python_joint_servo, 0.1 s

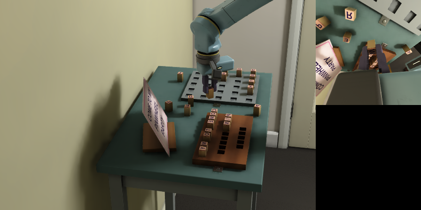R joints -25 41 -31 94 9 61 22, 605 52 902, 0 0 -100, -80 -60 0, 16. Torso joints 469. Camera 405 1307 1516, 24 -85 -47, -97 -25 -4
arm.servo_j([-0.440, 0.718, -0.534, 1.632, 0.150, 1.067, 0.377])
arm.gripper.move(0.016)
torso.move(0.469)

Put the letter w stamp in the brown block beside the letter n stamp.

arm.servo_j([-0.438, 0.694, -0.480, 1.657, 0.114, 1.036, 0.167])
arm.gripper.move(0.006)
